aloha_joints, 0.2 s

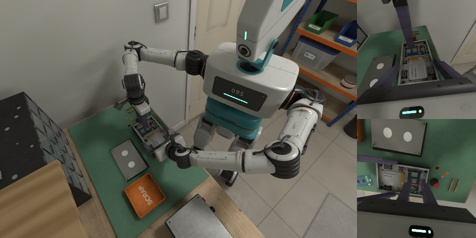R joints 88 78 -76 123 -84 100 -114, 354 -344 959, 1 -1 -100, -35 -94 1, 32. L joints 98 -4 -117 75 -10 34 -83, 374 -257 928, -29 -77 -56, -93 35 0, 116. Torso joints 335. Base. Camera 680 64 1648, -51 -32 -80, -53 85 0
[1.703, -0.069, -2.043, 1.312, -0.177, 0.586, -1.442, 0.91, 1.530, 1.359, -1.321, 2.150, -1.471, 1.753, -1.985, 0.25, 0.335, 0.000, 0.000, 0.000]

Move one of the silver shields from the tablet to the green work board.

[1.697, -0.081, -2.059, 1.305, -0.186, 0.578, -1.440, 0.83, 1.503, 1.345, -1.334, 2.175, -1.487, 1.720, -1.949, 0.25, 0.334, 0.000, 0.000, 0.000]
